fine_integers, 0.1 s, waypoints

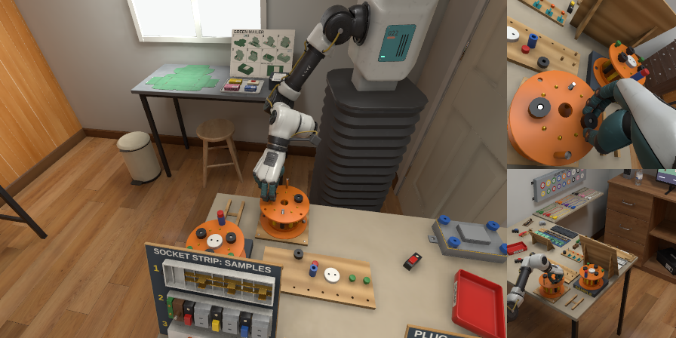R 425 -389 109, 0 1 -100, 91 -42 0, 17, tips 10 32 123, 25 62 124, 6 65 125, -10 43 56, -22 42 51. Base. Camera 978 -398 685, -76 -6 -65, -5 100 -4
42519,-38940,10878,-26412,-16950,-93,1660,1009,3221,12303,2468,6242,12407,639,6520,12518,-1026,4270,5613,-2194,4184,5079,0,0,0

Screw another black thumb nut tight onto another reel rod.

42718,-38929,10878,-27814,-14430,3,155,2588,6524,10700,2124,4766,11827,533,4611,11670,-1063,4217,5599,-2123,4102,5129,-6,5,0
